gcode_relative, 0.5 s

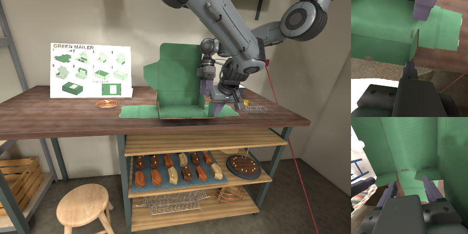R 286 -32 96, -21 0 -98, 98 -1 -21, 69. L 138 -30 66, 46 0 -89, -1 -100 0, 0. Base. Camera -468 256 336, 89 -17 -43, -16 -98 6

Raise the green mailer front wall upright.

T1 G91 G1 X0.0 Y0.0 Z0.0 A0.0 B0.0 C0.0 S68.8
T2 G91 G1 X41.6 Y0.4 Z24.8 A-0.2 B-11.7 C-0.3 S0.0
